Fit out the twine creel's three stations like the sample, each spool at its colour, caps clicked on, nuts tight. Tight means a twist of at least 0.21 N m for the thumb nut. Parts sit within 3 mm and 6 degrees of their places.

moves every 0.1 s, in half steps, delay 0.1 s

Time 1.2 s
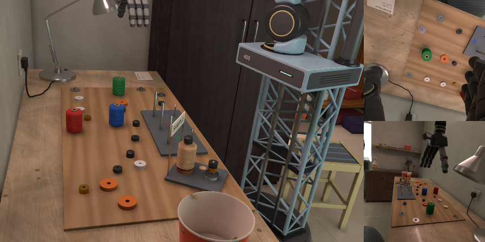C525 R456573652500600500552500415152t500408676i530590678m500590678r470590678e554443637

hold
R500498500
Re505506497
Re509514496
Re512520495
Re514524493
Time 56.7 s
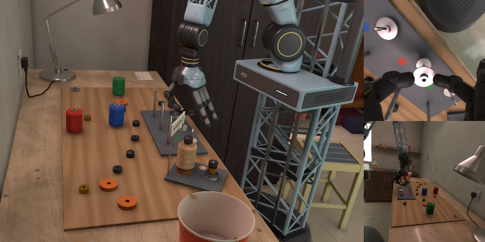C525 R519636566501600499587499451031t500471658i530607671m500525661r470606672e548460600

hold
R500502500
R500504500
R500508500
R500508500
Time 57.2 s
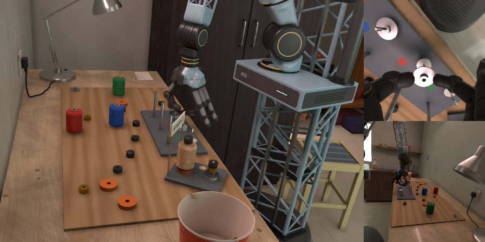C525 R519637566501600499587498451031t500471658i530607671m500525661r470606672e548461599

R500510500
R500510500
R500508500
R500504500
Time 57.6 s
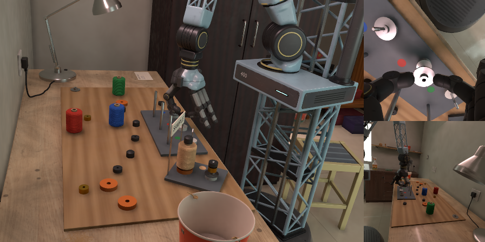C525 R519639566501600499587498451031t500471658i530607671m500525661r470606672e546462598

hold
hold
R500514500
R500528500
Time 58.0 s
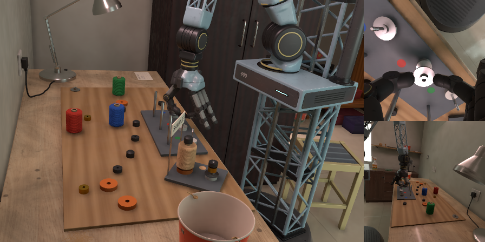C525 R519640566501600499587499451031t500471658i530607671m500525661r470606672e545462597

R500536500
R500534500
R500528500
R500518500t500502499i500503498m500495498r500504497
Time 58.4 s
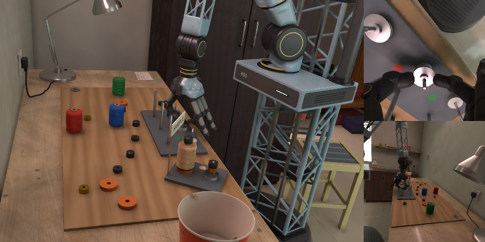C525 R519647566501600499587498451031t500471658i530607671m500525661r470606672e539467591

R500510500t500501499i500501499m500498499r500501499
R500504500t500499500i500501500m500501500r500501500
hold
Rt500498500m500502500
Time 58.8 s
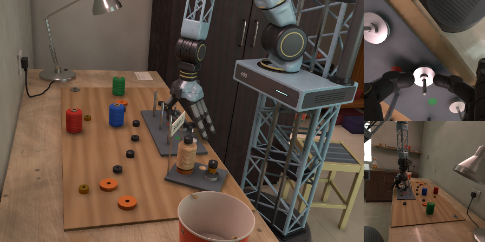C525 R519649566501600499587499451031t500471658i530606672m500525661r470605672e538468590

Rt500497500i500505496m500504500r500506496
Rt500496500i500511492m500505500r500512492
Rt500498500i500514490m500503499r500512491
Ri500512490r500510492
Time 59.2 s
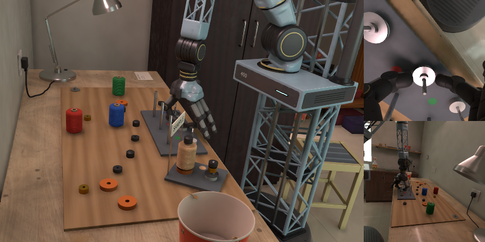C525 R519648566501600499587499451039t500468658i530616665m500530661r470615666e538468590

Ri500508493r500509492
R500498500i500505496r500507494
R500492500
R500476500i500501499
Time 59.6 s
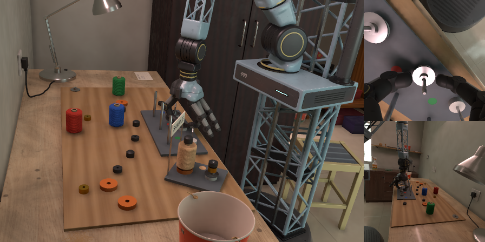C525 R519648566501600499587499451039t500468658i530624657m500530660r470623658e538467590

R499458502t500499500m500502500r500501499
R499432504i500501499e559458551
R495412505i500501499e579452559
R480410511t500499500
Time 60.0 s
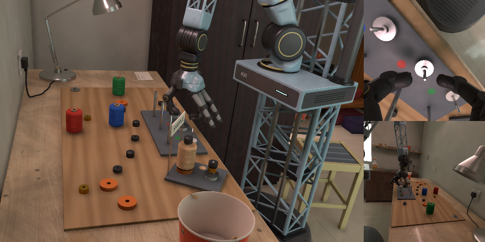C525 R518635566501600499587499451041t500467658i530625657m500531660r470624657e550459599

R465420524
R445436537
R425452548
R410470557
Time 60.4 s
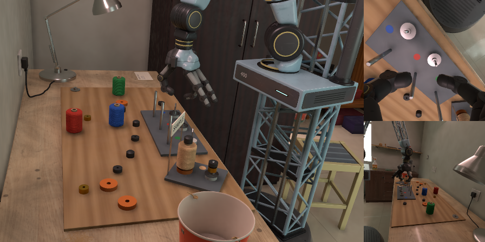C525 R510622572501600499587499452042t500467658i530624657m500532660r470624657e559455607

R403488561
R403498561
R405502561
R404504563
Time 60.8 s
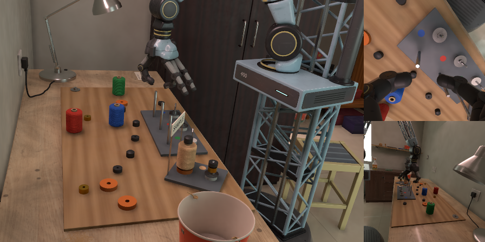C525 R491619584502600498587498451042t500467658i530624657m500532660r470624657e554457616

R404504563
R407504562
R405504561
R405504561
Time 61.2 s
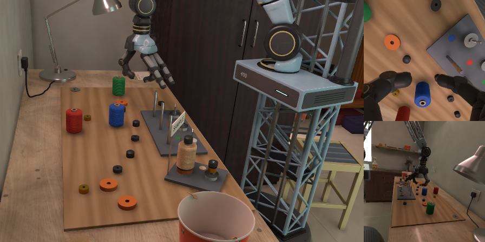C525 R469620599502600498587497451042t500467658i530624657m500532660r470624657e541465626

R405504561
R405504561
R405504561
R405504561
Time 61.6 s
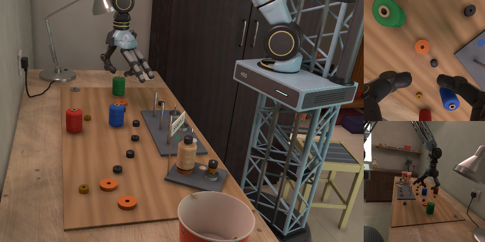C525 R449621613502600498587497452042t500467658i530624657m500532660r470624657e531474633

R407504562
R407504562
R405506561
R405508561
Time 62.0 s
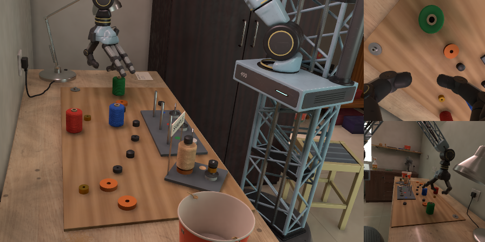C525 R430622626502600498587497452042t500467658i530624657m500532660r470624657e521484640

R407514562
R410526559
R415544556
R427564547
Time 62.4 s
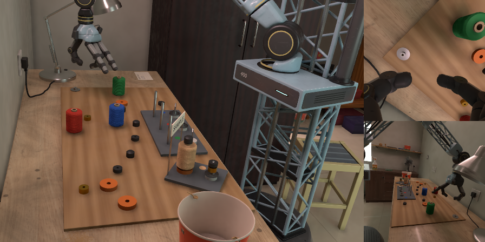C525 R411627638502600498587497452042t500467658i530624657m500532660r470624657e510500645

R445580535
R463584521
R480576511
R491560504
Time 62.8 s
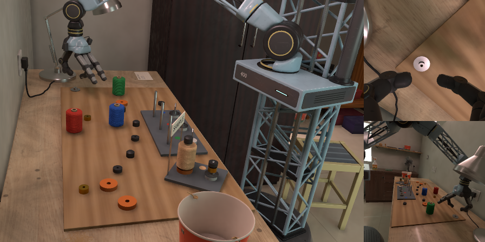C525 R403642644502600498587497451042t500467658i530624657m500532660r470624657e502512648

R498540499
R499524498
hold
hold
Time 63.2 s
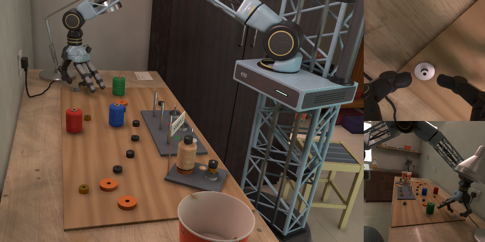C525 R402650645502600499587498451042t500467658i530624657m500532660r470624657e499519648

hold
hold
R500508500
R501516498
R501522498
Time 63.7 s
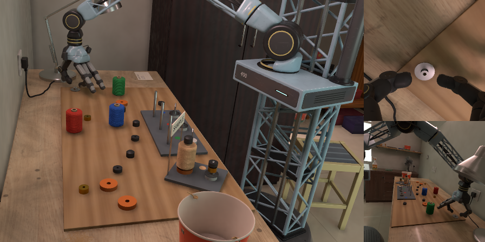C525 R402651644501600499587498451042t500467658i530624657m500532660r470624657e499519648

R501522498
R500518500
R500512500t500503500m500498500
Rt500506500m500495500
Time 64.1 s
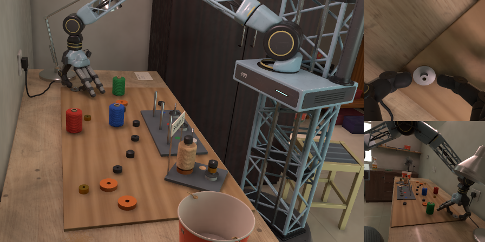C525 R402655644501600499587498451042t500467658i530624657m500532660r470624657e498521648

R502502501
Rm500495500
Rt500503500m500495500
Rt500499499i500499501m500497499r500499501
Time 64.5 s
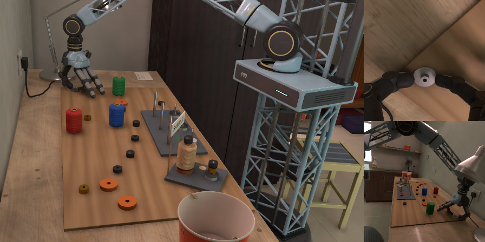C525 R402655644501600499587498451034t500471658i530624657m500528660r470624657e498521648

Rt500501499i500493506m500495498r500494505
R500504500r500493506
Rt500503499i500492506m500495498r500492506
R500500500i500492506r500492506
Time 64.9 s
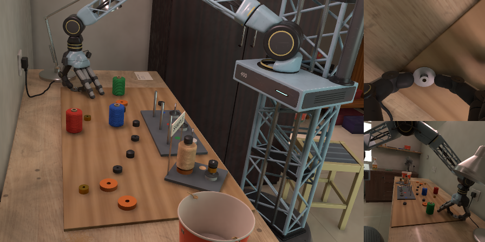C525 R402655644501600499587498451034t500470658i530618662m500527660r470618662e498522648

R500486500i500492506r500492506
R500466500i500492506r500492505
R503434497i500492505r500492505
R508408492i500492505r500492505
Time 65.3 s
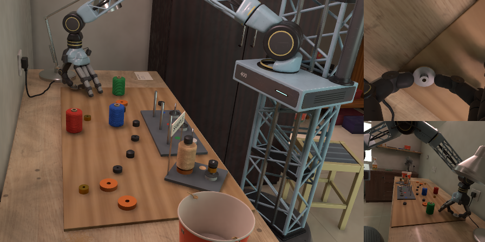C525 R402649644501600499587498451034t500470658i530610669m500527660r470609668e500517648

R519394484i500493504r500493504
R531394477i500493504r500493504
R545404464
R559418452
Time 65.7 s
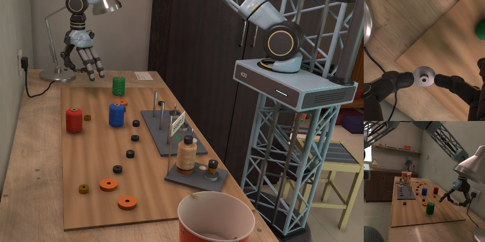C525 R408627639501600499587499451034t500470658i530601673m500527660r470601673e509501645

R572442439
R582460433
R588478428
R590486427
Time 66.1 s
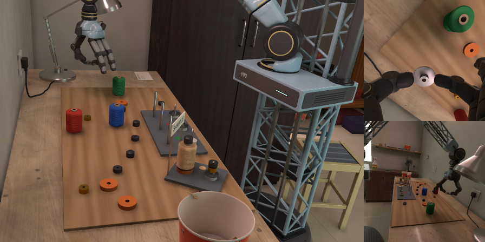C525 R424618626500600499587499451034t500470658i530601674m500527660r470600673e520485639

R590492427
R588492426
R588492426
R588492426
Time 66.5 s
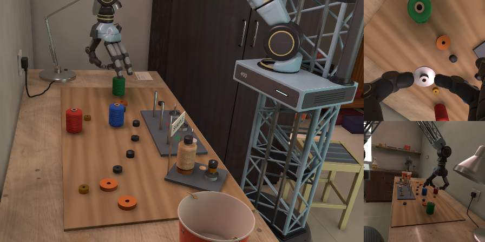C525 R442617610500600499587499451034t500470658i530601674m500527660r470600673e530474632

R590492427
R590492429
R590492427
R588492426
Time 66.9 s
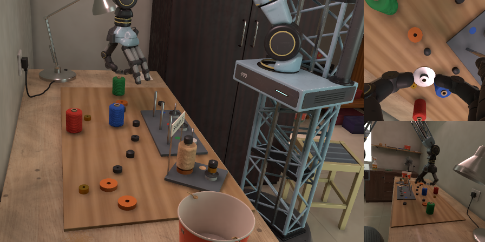C525 R461615595501600499587499451034t500470658i530601674m500527660r470600673e540466624

R588492426
R588492428
R590492429
R590492427
